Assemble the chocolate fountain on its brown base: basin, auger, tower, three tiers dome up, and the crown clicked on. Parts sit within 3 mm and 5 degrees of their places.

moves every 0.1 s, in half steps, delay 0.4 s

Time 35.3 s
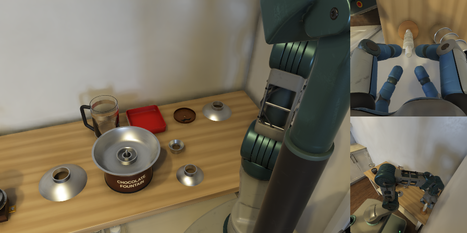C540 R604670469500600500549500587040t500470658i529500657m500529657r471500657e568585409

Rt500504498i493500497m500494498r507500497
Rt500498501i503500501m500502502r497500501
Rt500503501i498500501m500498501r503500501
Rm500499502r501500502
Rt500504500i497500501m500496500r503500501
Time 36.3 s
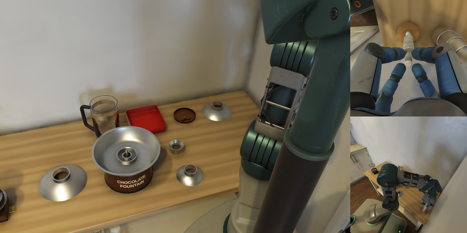C540 R604678469500600500549500587023t500479657i521500657m500521657r480500658e569586411

R500502500t500503500i499500500m500495500r501500500
Rt500504498i495500497m500495497r506500497
Rt500509494i486500492m500487492r514500492
Rt500514491i479500487m500480487r522500487
R500498500t500515491i478500487m500478487r522500486
R500488500t500514492m500479487
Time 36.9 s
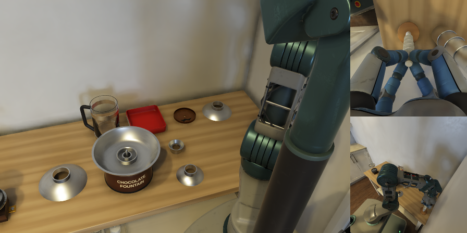C540 R604678469500600500549500587011t500486658i515500658m500515658r485500658e569585411

R500478500
R500464500r521500487
R500454500
R500458500
R500470500
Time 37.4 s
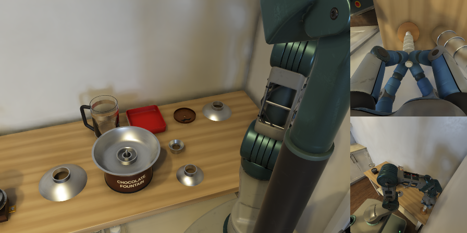C540 R604677469500600500549500587008t500487657i514500657m500514657r487500657e569585411

R500482500
hold
hold
hold
R476496495
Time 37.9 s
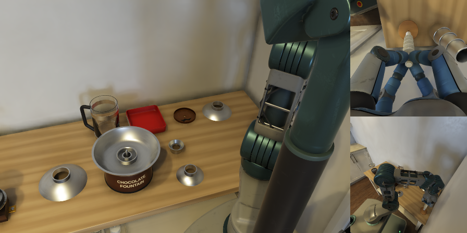C540 R604667469500600500549500587008t500487657i514500657m500514657r487500657e568585409

R448492491
R418486484
R398482480
R391480476
R389480475
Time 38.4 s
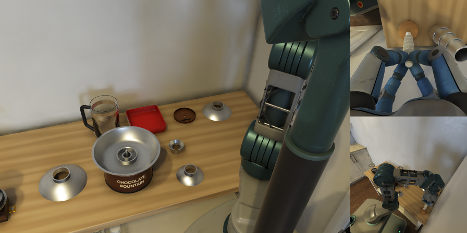C540 R602666469500600500549500587008t500487657i514500657m500514657r487500657e567585408

R388482477498498502500e463508451
R388482477
R388480477
R386480477
R386482477
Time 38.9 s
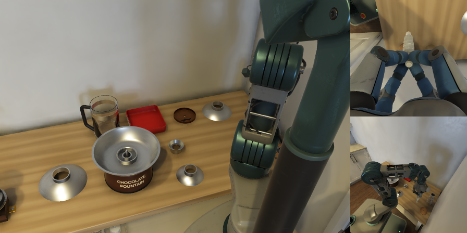C540 R577662463501600501549499587008t500487657i514500657m500514657r487500657e553585395

R388482477500498502500
R390480478
R388480477
R388480477
R388482477
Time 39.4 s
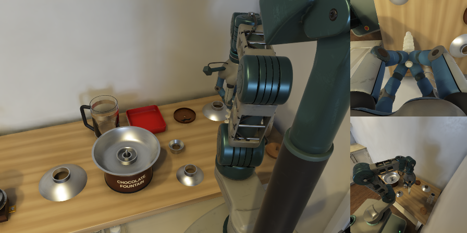C540 R547657457500600500548500588008t500487657i514500657m500514657r487500657e545588385

R390482478
R390480478500498500500
R388480477
R388482477
R388482477
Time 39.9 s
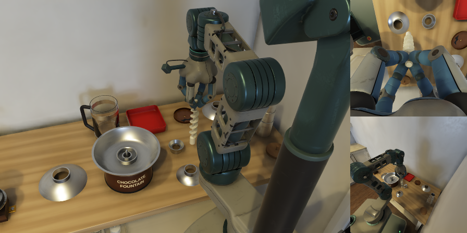C540 R517652450500600500548500588008t500487657i514500657m500514657r487500657e539587381

R390480478500498502500
R390482478
R396488480
R426508486
R460524493
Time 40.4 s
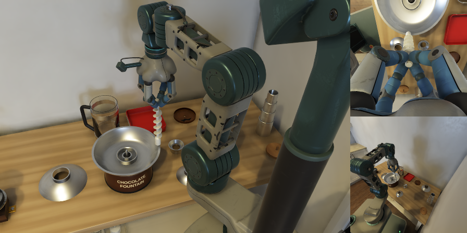C540 R490647444501600500547500588008t500487657i514500657m500514657r487500657e529585386

R486520500
hold
hold
R502500500
R502502500
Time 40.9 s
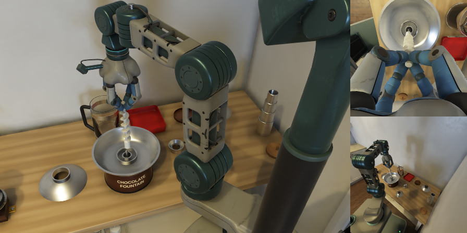C540 R465647439501600500546500589008t500487657i514500657m500514657r487500657e517585390

R502510500
R502520502
R500526502
R500528500
R500526498
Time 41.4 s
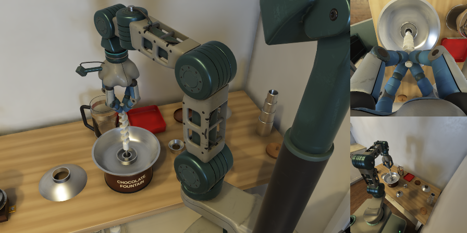C540 R465648439500600500546500589008t500487657i514500657m500514657r487500657e517585390

R500522500
R500514500
hold
Rt500513493
hold
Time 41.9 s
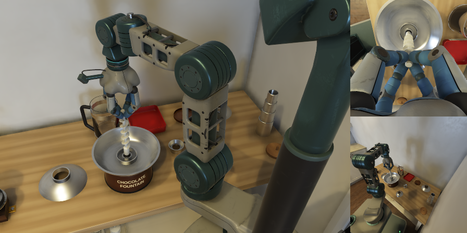C540 R465654439500600500546500589008t500487657i514500657m500514657r487500657e517585390

Rt500510495i484500491m500484491r516500491
Rt500503498i494500497m500494497r506500497
Rt500499500i501500500m500501500r499500500
Rt500497500i503500500m500503500r497500500
Rt500495500i505500500m500505500r495500500
Rt500489500i511500500m500511500r489500500
Ri509500500m500509500
Rr493500500
Rt500498500
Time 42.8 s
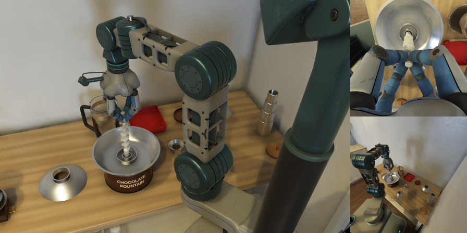C540 R465656439500600500546500589011t500485657i515500657m500515657r485500657e517585390

hold
hold
hold
R500478500
R506456502t500493500i507500500m500507500r493500500
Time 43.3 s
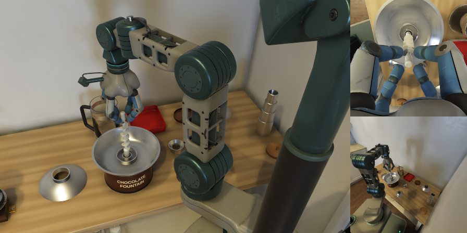C540 R465656439500600500546500589032t500474657i525500657m500525657r475500657e517585390

R528450513t500482500i518500500m500518500r482500500
R553460523
R579482534500502500500i512500500
R595502540m500505500
R603514544504502502500
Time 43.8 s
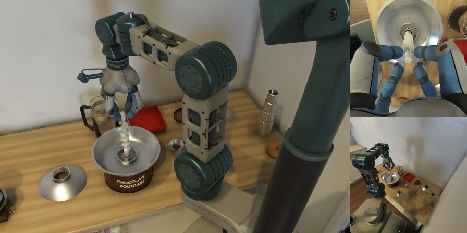C540 R465652439500600500546500589035t500473657i527500657m500527657r473500657e518585390

R603516544506502502500
R603516542506502502500
R603516542504500500500
R603514544504502498500
R603514544504502498500
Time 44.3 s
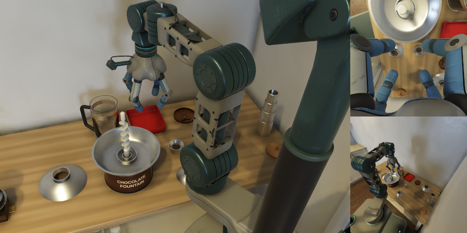C540 R486648448499600501547500588068t500456657i543500657m500543657r457500657e528585388

R603516544504502498500
R603516544504502498500
R601514542504502498500
R601514542506502498500
R603514542504502496500
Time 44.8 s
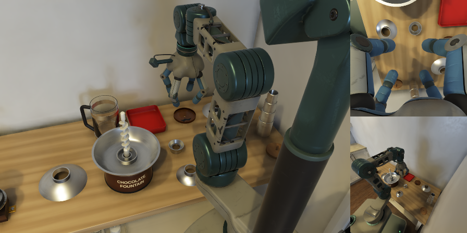C540 R513652460498600505548496588068t500456657i544500657m500543657r456500657e536586388

R603516544504502496500
R601516544504502496500
R601514542504502496500
R601514544504502496500
R603516544504502496500
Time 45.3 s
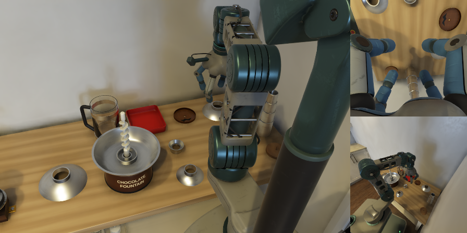C540 R540656472499600509549493587068t500456657i544500657m500543657r456500657e542585394

R603516544504502496500
R601514542504502496500
R599514542504502494500
R595514540
R577512534502500496500
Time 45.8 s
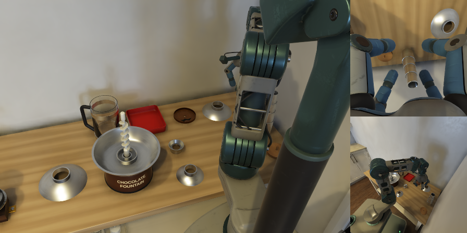C540 R565660483502599511550489586068t500456657i544500657m500543657r456500657e551585407

R555508523
R526502513502500498500
hold
hold
hold
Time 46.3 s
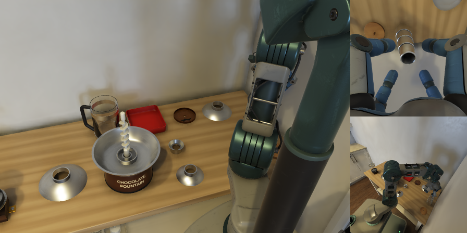C540 R593664495505599513551486585068t500456657i544500657m500543657r456500657e563587420

R500524498
R500550498
R500566500
R500572500
R500574500
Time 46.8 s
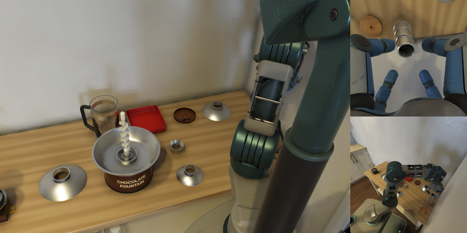C540 R596665497506599514551485585068t500456657i544500657m500543657r456500657e565588422

R500568500
R500552500
R498534500
R498516498
R500504500
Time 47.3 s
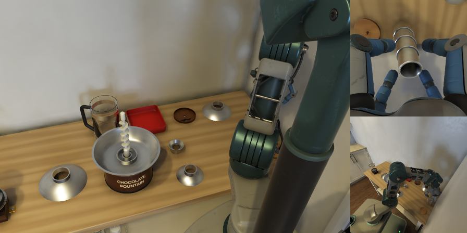C540 R596679496506599514551485585068t500456657i544500657m500543657r456500657e566589426

hold
R500500500t500504500i496500500m500496500r505500500
hold
Rt500504500i496500500m500496500
Rt500504500i496500500m500496500r505500500
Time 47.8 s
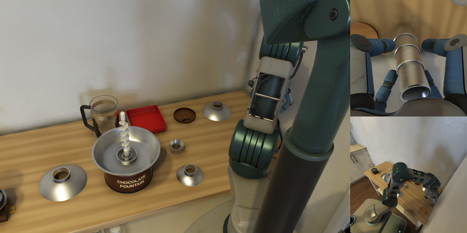C540 R596690497506599514551485585068t500456657i544500657m500543657r456500657e567591429

Rt500504500i496500500m500496500r505500500
Rt500504500i496500500m500496500
Rt500504500i496500500m500496500r504500500
Rt500504500i496500500m500496500r504500500
Rt500504500i496500500m500496500r504500500
Rt500504500i496500500m500496500r504500500
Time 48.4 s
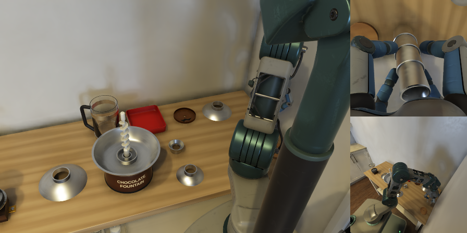C540 R596690496506599514551485585056t500463657i538500657m500538657r463500657e567591429

Rt500504500i496500500m500496500r504500500
Rt500504500i496500500m500501500r499500500
Rt500499500i501500500m500499500r501500500
Rt500508497i487500495m500486495r515500494
Rt500517492i474500487m500471487r529500486
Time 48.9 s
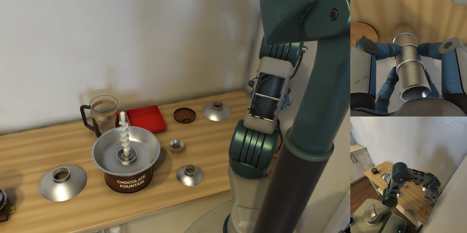C540 R596690496506599514551485585046t500468657i533500657m500533657r468500657e567591429

Rt500524488i464500480m500463480r537500479
R500498500
R500488500t500522489i466500481r535500480
R500474500
R500458500
R500446500
R500450500
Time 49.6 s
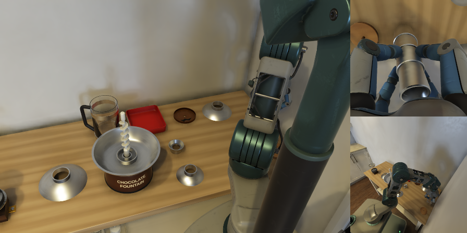C540 R596690496506599514551485585039t500472656i529500656m500530657r471500657e567591429

R500462500
R500482500
R500494500
hold
hold
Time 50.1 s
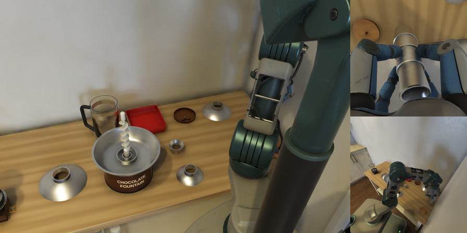C540 R596679497506599514551485585039t500472656i529500656m500530657r471500657e566589425

R480488490500498500500
R454476479500494500500
R427462468500488500500
R411454462498482500500
R405452460498478500500
R403450458498478500500e461492437
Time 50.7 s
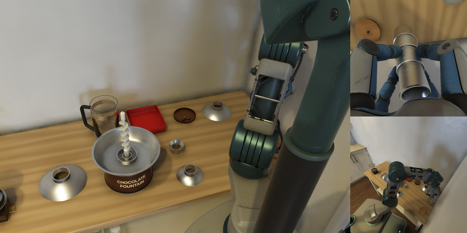C540 R595677496506599514550485585039t500472656i529500656m500530657r471500657e565588424

R403450458496476500500
R403450458496476500500
R401450458498474502500
R401450458498474502500
R403450458496472502500
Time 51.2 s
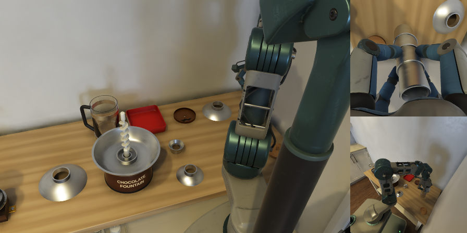C540 R572665486504599515536485592039t500472656i529500656m500530657r471500657e553585408

R403450460496472500500
R403450460498472500500
R401450458498472502500
R403450458498472502500
R403450460500472500500
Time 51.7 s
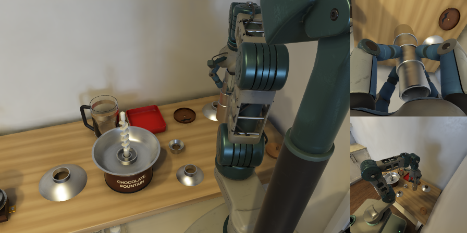C540 R547652475500599513513487598039t500472656i529500656m500530657r471500657e546586394

R401450458500470500500
R399450458500468500500t500521490m500465479
R405450460500468502500
R403452460500468502500
R403452458500468502500
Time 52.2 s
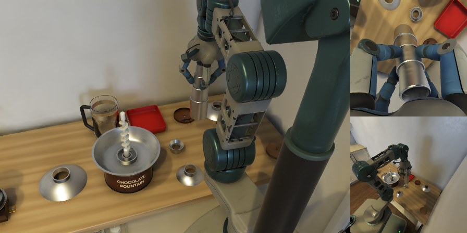C540 R524641465497599512491488599039t500472656i529500656m500530657r471500657e540586386

R401450458500468502500
R401450458500468502500
R403452460500468502500
R403452460500468502500
R407458460500472502500
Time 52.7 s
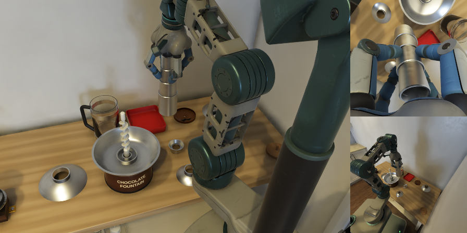C540 R496626452493599511460487591039t500472656i529500656m500530657r471500657e535586386

R433486470500480502500
R460514483500488500500
R484516494
R496506498500498502500
hold
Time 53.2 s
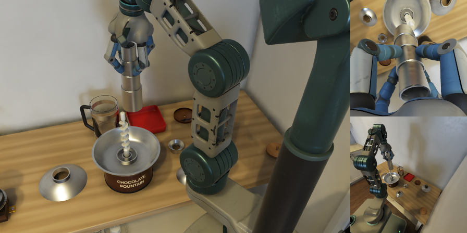C540 R470614441490599509436486576039t500472656i529500656m500530657r471500657e523585392

hold
hold
hold
R500514500500502500500
R502534500500504498500
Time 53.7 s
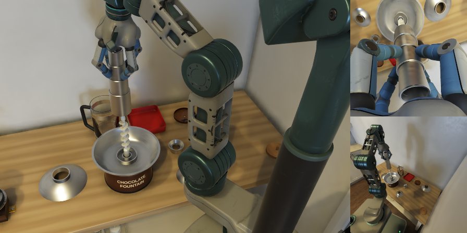C540 R464616438489599509432486572039t500472656i529500656m500530657r471500657e521585392

R500552500
R500562500
R502568500
R502568500
R500568500e518500496
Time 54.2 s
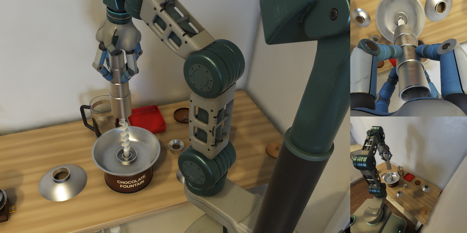C540 R464618439489599509433486573039t500472656i529500656m500530657r471500657e522585391

R500568500e518500502
R502570502e512500500
R500568498e504500498
R500568498
R502566500
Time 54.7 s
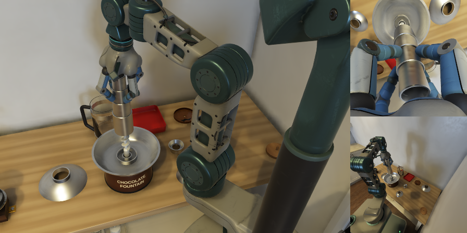C540 R464638438490599509433486573039t500472656i529500656m500530657r471500657e526585387

R502560500
R500550498
R500536498
R502524500
R502518500
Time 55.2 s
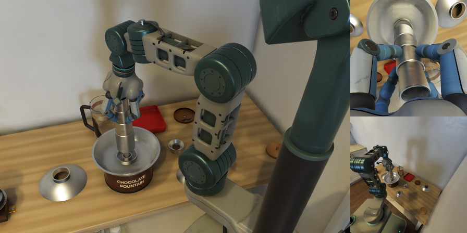C540 R465657439490599509433486573039t500472656i529500656m500530657r471500657e527585388

R500516500
R500510500
hold
hold
Rt500511496i482500492m500481492r519500492
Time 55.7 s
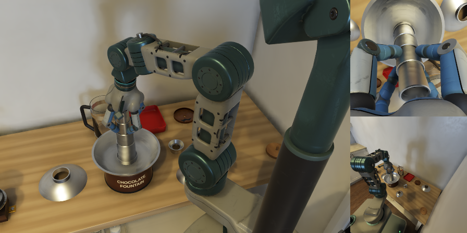C540 R465667439490599509433486573039t500472656i529500656m500530657r471500657e526585388

Rt500501500i499500500m500501500r499500500
Rt500498500i502500500m500502500r498500500
Rt500496500i504500500m500504500r496500500
Rt500489500i511500500m500510500r489500500
Rt500485500i514500500m500513500r486500500
R500500500t500490500i510500500m500509500r490500500
Rt500496500i504500500m500504500
Rt500500501
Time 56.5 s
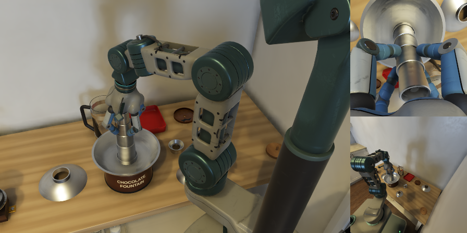C540 R465668439489599509433486573044t500470656i531500657m500533657r469500657e526585389

hold
Ri500500501
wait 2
R500476500
R500452500
R502438500
R500432500
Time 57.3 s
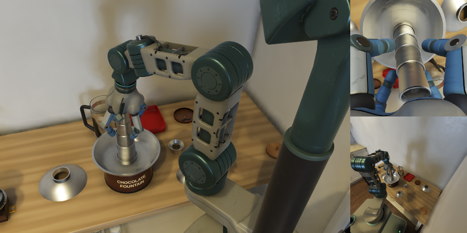C540 R465668439490599509433486573068t500457657i543500657m500544657r456500657e526585389

R500428500
R494428498498500500500t500494500i506500500m500506500r494500500
R468438495496502498500
R440456493496502496500
R414498488494500496500
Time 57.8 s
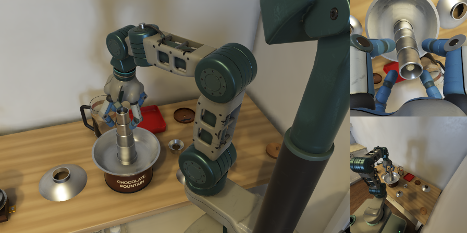C540 R465658439489599509433486573068t500457657i544500658m500544657r456500657e527585387

R404538484494500496500
R402558486494502496500
R398560486496502496500
R398560484496500496500
R400562484496500496500
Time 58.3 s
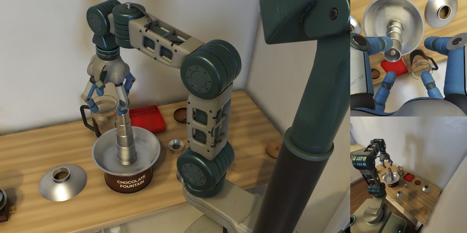C540 R454643437491599506434490574079t500451657i549500658m500549657r451500657e518585391

R404568486496502494500
R412576488496502494500
R424588488
R438598491
R456606493
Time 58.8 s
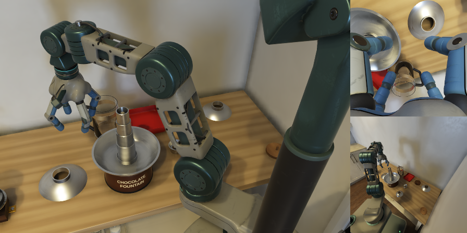C540 R428658432497600501434497575079t500451657i549500658m500549657r451500657e494592398

R472612495
R486614500
R496610500
R500590500
R502564500
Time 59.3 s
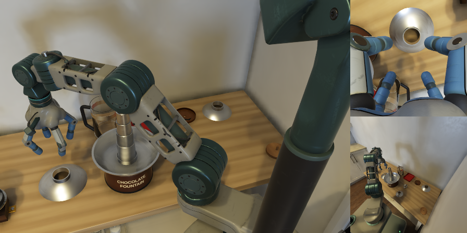C540 R410681429500600500435501576079t500451657i549500658m500549657r451500657e475605401

R502534500
hold
hold
hold
R500516500t500502500i497500499m500498500r503500500
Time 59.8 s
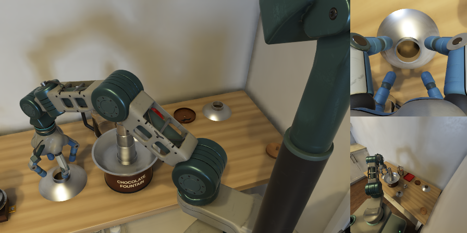C540 R408706429500600500435500576079t500451657i549500658m500549657r451500657e469613403

R502532500t500506499i490500498m500491499r509500499
R500534500t500502500i496500500m500497500r503500500
R500526500t500507498i489500498m500490498r510500498
R500516500t500499501i503500501m500502501r498500501
Rr497500501
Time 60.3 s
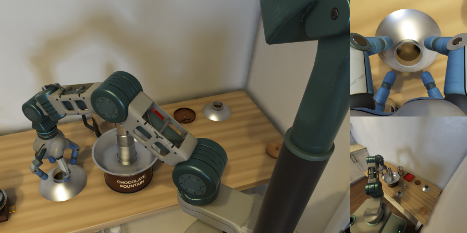C540 R408710429500600500435500576078t500452657i548500657m500549657r452500657e469614404

hold
Rt500505500i496500500m500496500r504500500
Ri495500500m500495500r505500500
Rt500506500r505500500
Rt500505500i495500500m500495500r505500500
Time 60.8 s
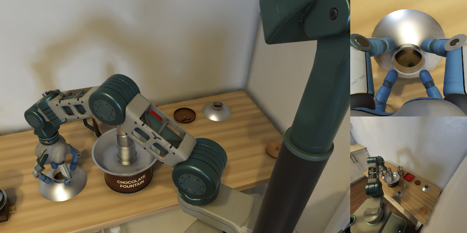C540 R408715429500600500435500576070t500455657i543500657m500544657r456500657e467616404

Rt500505500i495500500m500495500r505500500
Rt500506500i495500500m500495500r505500500
Rt500501500i499500500m500499500r501500500
Rt500505498i492500498m500492498r508500498
Rt500510496i485500495m500485495r515500495
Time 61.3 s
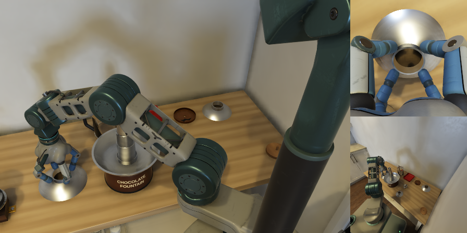C540 R408715429500600500435500576060t500461658i540500657m500540657r460500657e467616404

Rt500513495i481500493m500480493r520500493
R502498500m500481493r519500493
R500488500
R500474500
R500458500
R500448500
R500452500
R500464500
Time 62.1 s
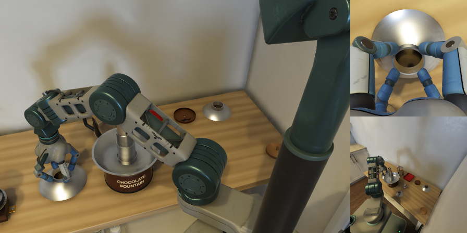C540 R408713429500600500435500576054t500464657i537500657m500537657r463500657e468616404

R500480500
hold
R500498500
hold
R500494500
